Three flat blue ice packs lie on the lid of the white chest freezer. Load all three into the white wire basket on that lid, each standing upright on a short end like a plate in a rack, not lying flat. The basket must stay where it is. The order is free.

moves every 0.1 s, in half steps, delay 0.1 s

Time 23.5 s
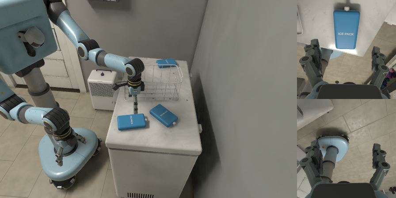C542 R426686359500600501454501411104e359653393 L492672424499600500519500402104e428621471

R498540500e500546500 L500540500e500546500
R500546502e500546500 L500544500e500548498
R500548502e500546500 L500544500e498548498
R500548502e500546500 L498544500e498550500
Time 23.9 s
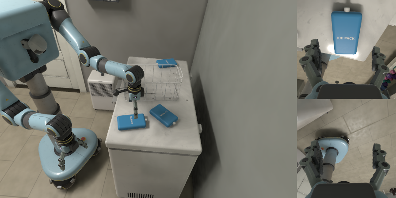C542 R426695359500600501454501411104e359663393 L492680424499600500519500402104e428631471

R498548500e500546500 L498542500e498550498
R498550502e500546500 L500544500e500550500
R498550502502500502500e500546500 L500542500e500548500
R498546502e502544498 L500538500e500548498
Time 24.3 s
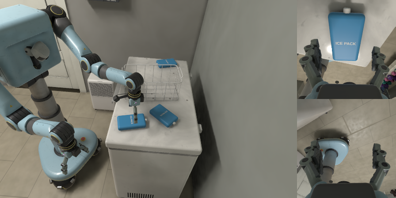C542 R426705359500600501454501411104e359673393 L492690424499600500519500402104e428642470

R498534500e502544498 L500528500e500548498
R498520500e502530498 L500516502e500534498
hold
hold
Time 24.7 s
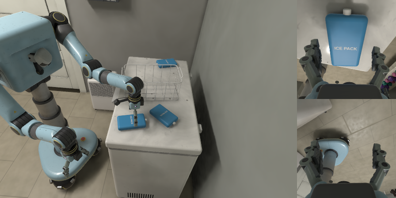C542 R426710359499600501454501411104e359679393 L492693424499600500519500402104e428648470

hold
hold
hold
L502514500500500498500
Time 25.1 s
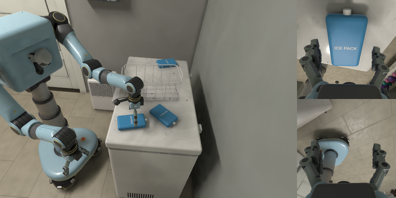C542 R426710359499600501454501411104e359679393 L492694424499600500519500402104e428648470

L504530501500498498500
L502544502
L502546502
L500544502
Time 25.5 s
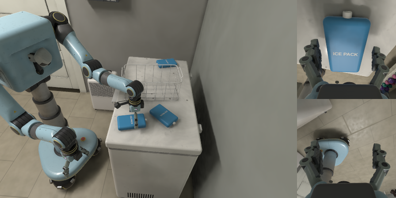C542 R426710359499600501454501411104e359679393 L492701424500600500519500402104e428649471

L500538500
L498530500
L500520500
L500510500
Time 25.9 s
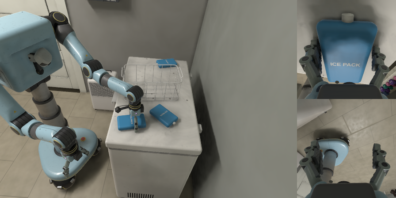C542 R426710359499600501454501411104e359679393 L492707424500600500519500402104e429649471

hold
hold
L500508502500500500490
L500508502500500500490
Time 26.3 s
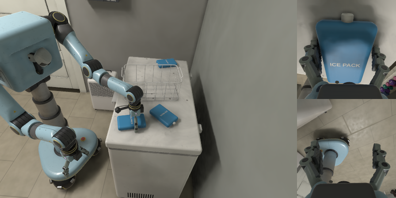C542 R426710359499600501454501411104e359679393 L492707424500600500519500402104e428649471

L500508502500500500490
L500508502500500500490
L498510500500500500490
L498510500500500500490
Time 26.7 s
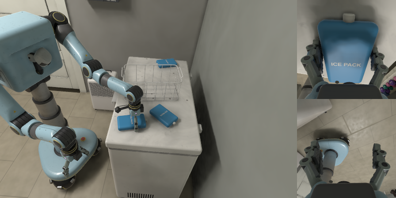C542 R426710359499600501454501411104e359679393 L493707424501600501520501402098e428649471

L498508498498500502490
R500500500 L500500498
L500490498
L498470498
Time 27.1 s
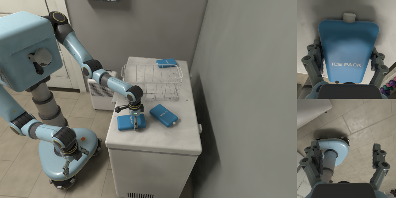C542 R426711359499600501454501411104e359679393 L493707424500600500520500402096e428650471

L498452500
L498450500
L500458500
L500474500
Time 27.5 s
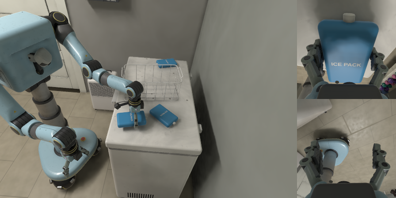C542 R426710359499600501454501411104e359679393 L492699424500600500520500402095e428649471

hold
hold
hold
L497496504500498500500
